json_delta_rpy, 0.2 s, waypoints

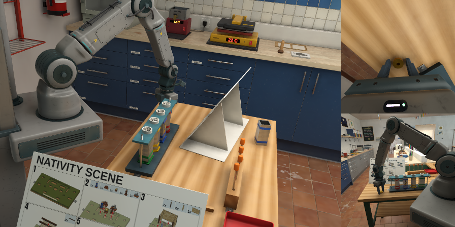R 565 49 14, 0 0 -100, 10 -100 0, 42. Base. Camera -248 -1070 714, 54 71 -45, 82 -57 8

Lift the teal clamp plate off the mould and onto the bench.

{"arm": {"position": {"x": -0.8, "y": -0.3, "z": 3.8}, "rotation": {"roll": 0.0, "pitch": 0.0, "yaw": 0.1}}}
